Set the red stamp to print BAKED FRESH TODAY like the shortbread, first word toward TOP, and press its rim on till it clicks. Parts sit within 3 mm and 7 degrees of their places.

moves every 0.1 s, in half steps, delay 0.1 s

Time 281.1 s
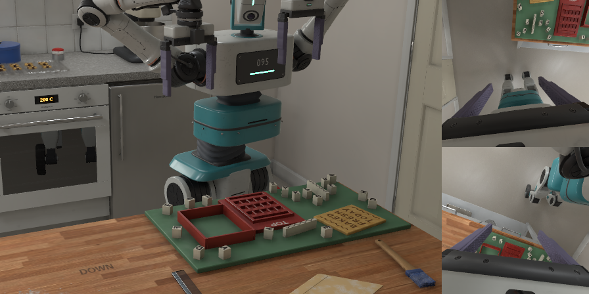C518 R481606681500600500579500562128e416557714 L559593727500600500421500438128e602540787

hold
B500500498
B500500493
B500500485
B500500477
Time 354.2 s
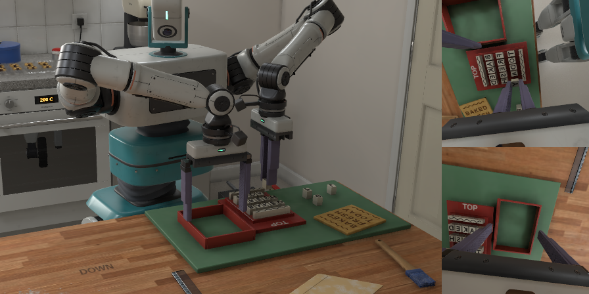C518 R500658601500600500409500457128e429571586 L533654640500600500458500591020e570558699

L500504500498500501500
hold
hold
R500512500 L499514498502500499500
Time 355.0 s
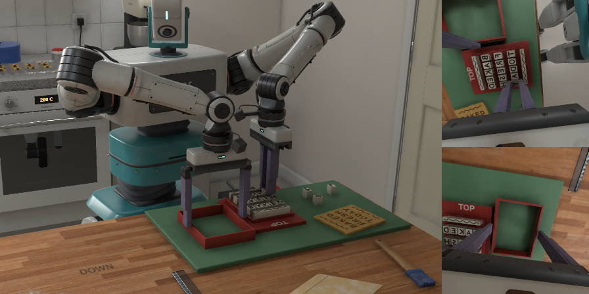C518 R500663601500600500409500458128e430573585 L533660640500600500458500591020e570560696

R500508500500500500480 L500514500500500500503
hold
L500502500
R502500499
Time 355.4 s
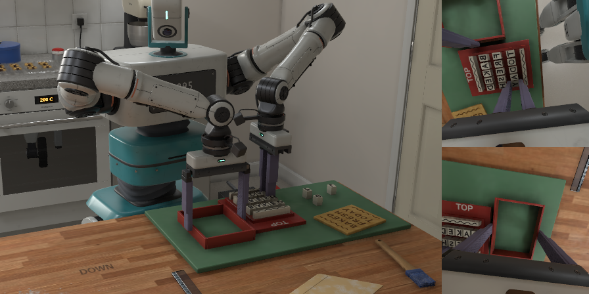C518 R500665601500600500409500458122e430574585 L533662640500600500458500591022e571561695

R502496499 L500496500
R500470500 L500472500
R501442502 L503450501
R507440510 L513444507
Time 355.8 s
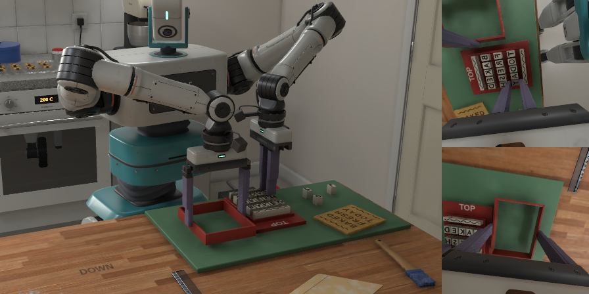C518 R500658601500600500409500458122e429571585 L533657640500600500458500591023e570559698

R520454521 L528450515
R539476540 L556470529
R557492556 L581490541e531512576
R568500568 L590500547e533524580
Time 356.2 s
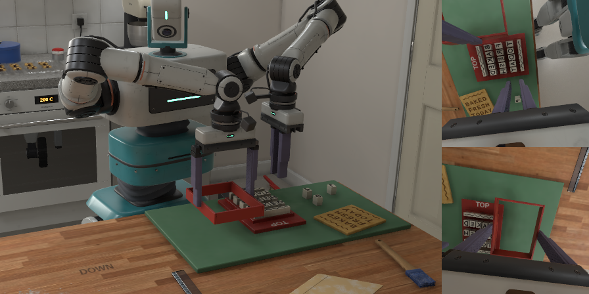C518 R508652609500600500409500458122e438568589 L545649646500600500457500591023e575559711

R570500574 L585500546e540544576
R567500571 L563500534e532542556
R562500562 L540502520e520530533
R544504545 L518500509e509516513
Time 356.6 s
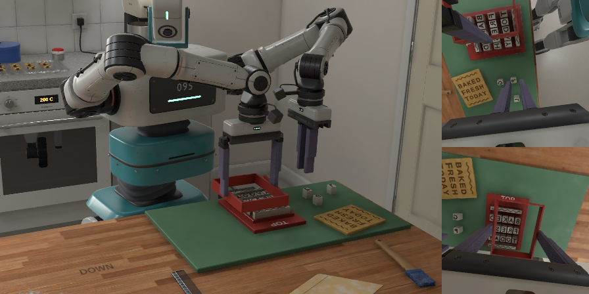C518 R522652623500600500409499458122e451568596 L558650654499600500458500591023e581566723

R526506527
R511512512
R504518503 L499500498500498500500
hold
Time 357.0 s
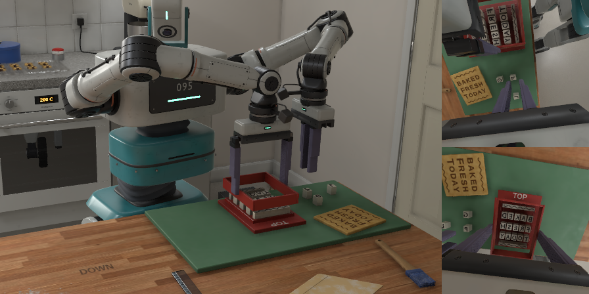C518 R527654628500600500409500458122e459569600 L560649654500600500457500590023e582568724

R499504498
L498500501
hold
hold
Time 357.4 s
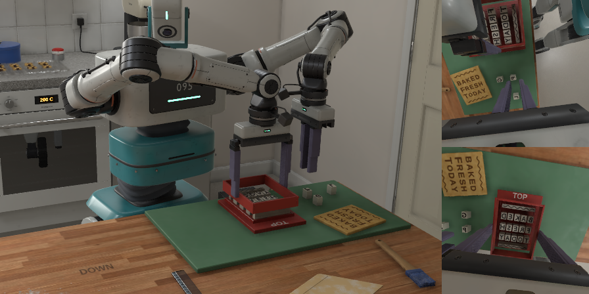C518 R527655628500600500409500458122e459570600 L559650654500600500457500590023e582568724

hold
R500512500
R498524501
R498526501500498500500
R500520500
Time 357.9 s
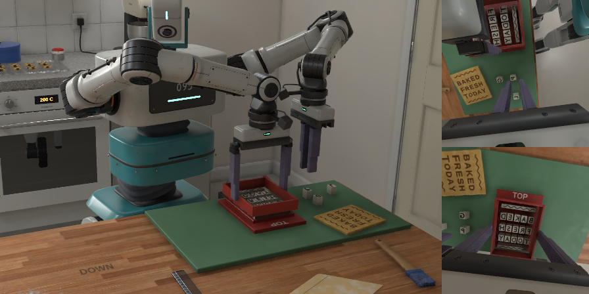C518 R527659628500600500410500457122e460572600 L560650654500600500457500590023e582568724

R500518500
R500518500
R500518500
R500520500
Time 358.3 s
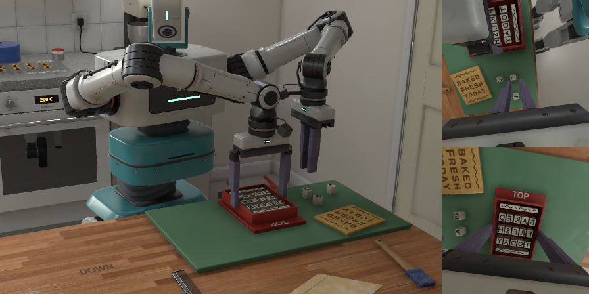C518 R527662628500600500410500457122e460573599 L559649654500600500457500590023e582568724

R500528500
R500534500
R500534500
R500532500
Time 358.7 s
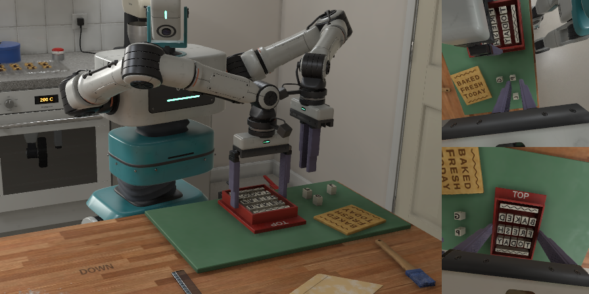C518 R527662628500600500410500457122e461573599 L559649654500600500457500590023e582568724

R500522500
R500510500
R500502500
R500496500
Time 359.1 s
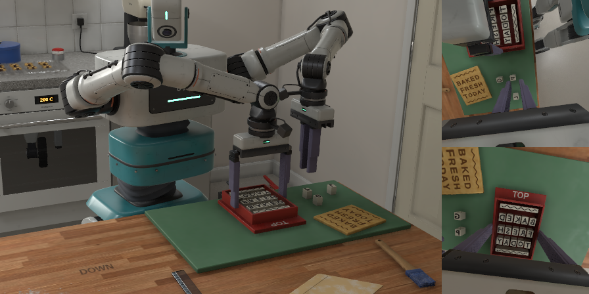C518 R527662628500600500410500457122e460573599 L559650654500600500457500590023e582568724

hold
hold
R500498500 L500500500
R500500500501500502510
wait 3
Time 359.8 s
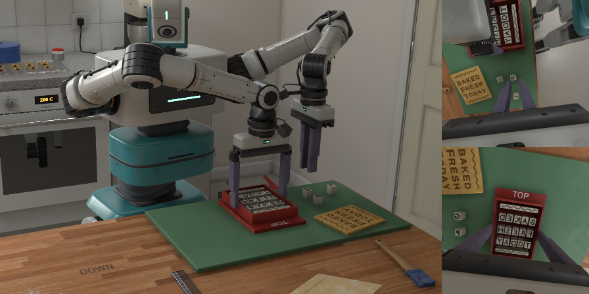C518 R527662628500600500410500457128e461573599 L560649654500600500457500590023e582568724

hold
R500502500500500500500
R500498500
R500480500
